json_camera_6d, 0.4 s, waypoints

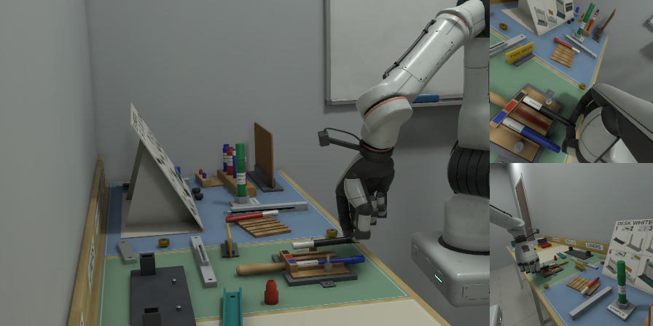R 222 164 1333, 1 100 -7, -13 7 99, 0, tips 24 51 154, 26 80 157, 9 64 89, -14 61 80, -31 60 73. Base. Camera 483, -3 -98 -21
{"arm": {"position": [0.222, 0.164, 1.333], "rotation": [-0.991, 0.006, -0.132, -0.132, 0.070, 0.989], "gripper": 0.000, "thumb": [0.024, 0.051, 0.154], "index": [0.026, 0.080, 0.157], "middle": [0.009, 0.064, 0.089], "ring": [-0.014, 0.061, 0.080], "little": [-0.031, 0.060, 0.073]}, "base": [0.000, 0.000, 0.000]}

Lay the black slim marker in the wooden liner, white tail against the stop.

{"arm": {"position": [0.221, 0.174, 1.334], "rotation": [-0.993, 0.048, -0.111, -0.108, 0.066, 0.992], "gripper": 0.000, "thumb": [0.025, 0.058, 0.151], "index": [0.027, 0.073, 0.153], "middle": [0.009, 0.064, 0.089], "ring": [-0.014, 0.060, 0.080], "little": [-0.031, 0.060, 0.072]}, "base": [0.000, 0.000, 0.000]}
